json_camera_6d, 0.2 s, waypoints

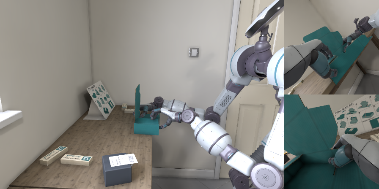R -27 174 1488, -26 67 -70, -96 -26 10, 0, tips 21 47 152, 28 65 154, 6 63 151. L 102 184 1280, -55 65 52, 55 76 -36, 56, tips 23 -22 153, 29 -98 154, 6 -98 154. Base. Camera 1333, 1 -97 -24
{"right": {"position": [-0.027, 0.174, 1.488], "rotation": [0.118, -0.698, -0.706, -0.959, -0.264, 0.101], "gripper": 0.000, "thumb": [0.021, 0.047, 0.152], "index": [0.028, 0.065, 0.154], "middle": [0.006, 0.063, 0.151]}, "left": {"position": [0.102, 0.184, 1.280], "rotation": [0.627, -0.089, 0.774, 0.547, 0.757, -0.357], "gripper": 0.056, "thumb": [0.023, -0.022, 0.153], "index": [0.029, -0.098, 0.154], "middle": [0.006, -0.098, 0.154]}, "base": [0.000, 0.000, 0.000]}

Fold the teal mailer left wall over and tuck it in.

{"right": {"position": [-0.027, 0.175, 1.487], "rotation": [0.120, -0.697, -0.707, -0.959, -0.265, 0.097], "gripper": 0.000, "thumb": [0.024, 0.077, 0.139], "index": [0.029, 0.042, 0.142], "middle": [0.007, 0.055, 0.147]}, "left": {"position": [0.104, 0.198, 1.281], "rotation": [0.705, -0.028, 0.709, 0.515, 0.707, -0.485], "gripper": 0.054, "thumb": [0.022, -0.023, 0.153], "index": [0.030, -0.096, 0.154], "middle": [0.006, -0.097, 0.154]}, "base": [0.000, 0.000, 0.000]}
